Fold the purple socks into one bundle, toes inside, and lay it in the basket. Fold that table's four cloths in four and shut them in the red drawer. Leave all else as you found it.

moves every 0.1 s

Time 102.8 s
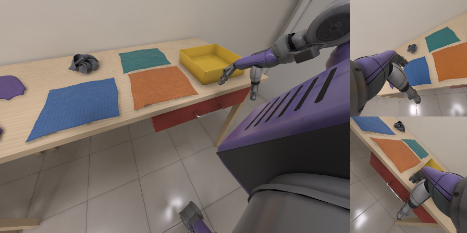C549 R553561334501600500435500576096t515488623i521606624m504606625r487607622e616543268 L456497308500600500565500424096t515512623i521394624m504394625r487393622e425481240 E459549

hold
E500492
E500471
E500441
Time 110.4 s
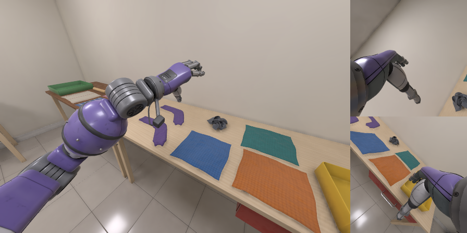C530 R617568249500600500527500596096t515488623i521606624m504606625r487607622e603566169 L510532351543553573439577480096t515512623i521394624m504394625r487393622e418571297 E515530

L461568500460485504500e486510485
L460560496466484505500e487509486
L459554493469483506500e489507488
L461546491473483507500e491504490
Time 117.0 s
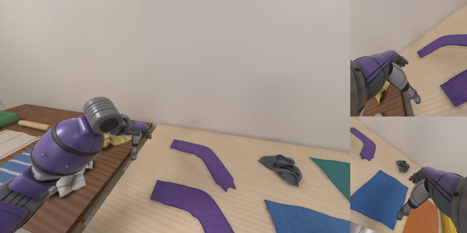C530 R617568249500600500527500596096t515488623i521606624m504606625r487607622e603566169 L467584337500600500472500404096t515512623i521394624m504394625r487393622e405578284 E515530

hold
hold
E494507
E477528
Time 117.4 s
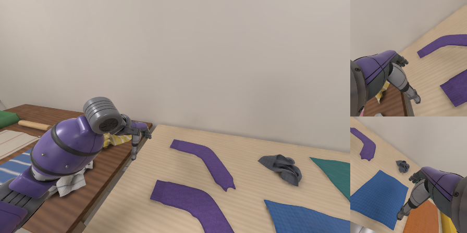C530 R617568249500600500527500596096t515488623i521606624m504606625r487607622e603566169 L466584337500600500472500404096t515512623i521394624m504394625r487393622e405578284 E515530

E456553
E442569
E447564
hold
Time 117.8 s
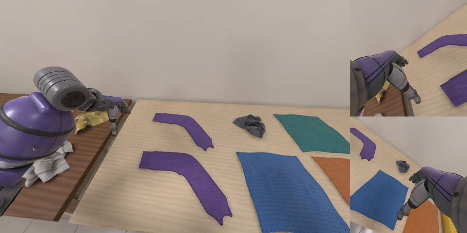C544 R610563275500600500507500600096t515488623i521606624m504606625r487607622e613561193 L445578331500600500492500400096t515512623i521394624m504394625r487393622e396573266 E503544

hold
hold
hold
hold
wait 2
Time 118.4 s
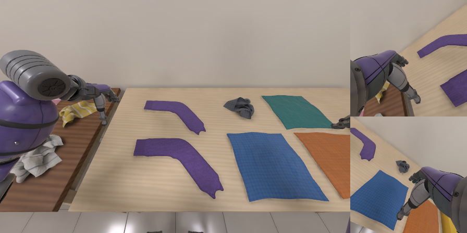C548 R607561281500600500502500600096t515488623i521606624m504606625r487607622e615559200 L440577329500600500498500400096t515512623i521394624m504394625r487393622e394571261 E500548

R492502504500499500500t500501500i500499500r500498500 L502501506t500498500i500501500m500501500r500502500
R483504508500497500500t500507502i500496501m500498500r500494500 L505502513t500492502i500504501m500502500r500506500
R473506514500496500500t500501501i500499501r500498500 L508503520t500496501i500504501m500505500r500504500
R466508518500495500500t500505501i500495501m500495500r500495500 L511505525500501500500t500494501i500505501m500501500r500506500
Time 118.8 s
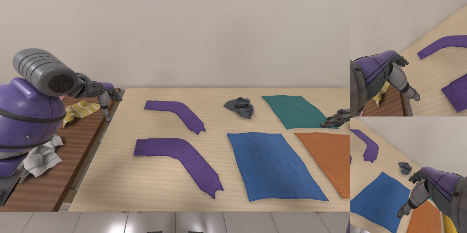C548 R601563285500600500498500600096t515492624i521603625m504605625r488602622e616558202 L442578333500600500498500400095t515507624i521398625m504396625r488398622e397572265 E500548

R463510519500494500500t500505500i500493500m500495500r500495500 L511506526t500485502i500510502m500503501
R463511519500493500500i500494500m500493500 L511507526t500496500i500505500m500505500r500504500
R464512519501493501500r500495500 L510507525t500499499i500503499m500510500r500505500
R465513520501494501500t500504500i500498499m500493500r500495500 L510508525t500502499i500501499m500511500r500505500
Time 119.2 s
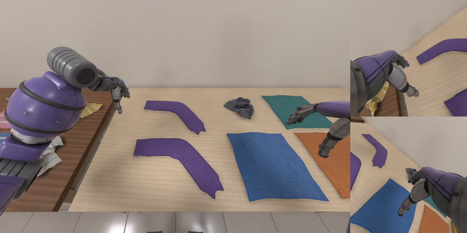C548 R587567292501600499490501599086t515496624i521596626m504598625r488598622e620551210 L446580343500600500497500400080t515499625i521406626m504401626r488403622e404572272 E500548

R466514520500494500500t500507499i500496500r500495500 L510509524501501500500t500498500i500504500m500505500r500505500
R466514521500494500500t500507499i500495500m500493500r500495500 L509510524t500496500i500505500m500505500r500505500
R467515520501494501500t500503500i500495500m500495500r500495500 L509510522i500505500m500505500r500505500
R469516520501494501500t500504500i500493500m500493500r500495500 L509510521t500495500i500506500r500505500
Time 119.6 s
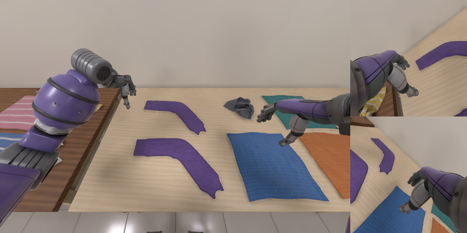C548 R573573301501600499481501598072t515504624i521591625m504591625r488591622e624538222 L450584353500600500496500400072t515497625i521410625m504410626r488409622e410573277 E500548

R469516521501494501500t500504500r500495500 L509511521500501500500t500491500i500505500m500505500r500505500
R470516522501494500500t500506500i500493500m500493500r500493500 L507512521t500494500i500507500m500505500r500507500
R471517522500494500500t500510500r500495500e490466546 L507512520t500491500m500505500r500505500
R472518523500494501500t500506500i500495500m500495500r500495500e486473546 L507512519t500497500i500505500m500505500r500505500
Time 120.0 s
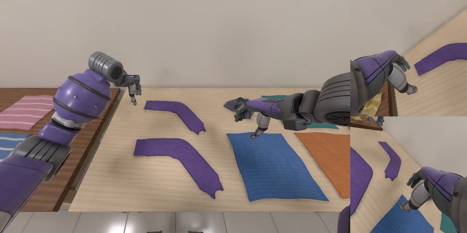C548 R559580310501600500472500596059t515509625i521583625m504583625r488583622e622521240 L454589362500600499495499400057t515489625i521417625m504416626r488417622e416572282 E500548

R473518522501495501500i500495500m500495500r500495500 L507512519t500497500i500505500m500505500r500505500
R473518522501495500500t500499500i500499500m500499500 L508513518501501500500i500501500m500501500
R473520523501495500500t500509499i500495500m500498500 L506515517t500489498i500506499m500503499
R474521523501495501500t500501500i500498500m500498500 L505515517500501500500t499499500i500501500m500502500
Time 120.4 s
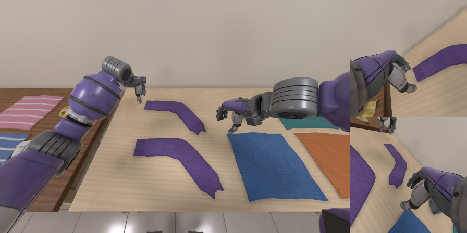C548 R546590321501600500463501593048t515515624i521578625m504579625r488578622e614514260 L457596371500600500494500400046t515483624i521423625m504421625r488422622e421572285 E500548

R476523522501495501500t500505500i500496500m500497500 L506516516t500496500i500503500m500503500
R477524523501495500500t500498500i500501500m500499500 L506518515501501500500t500503500i500499500m500501500
R476525523500496500500i500501500 L506520515i500499500
R476526523500496500500 L505520515500501500500t500502500
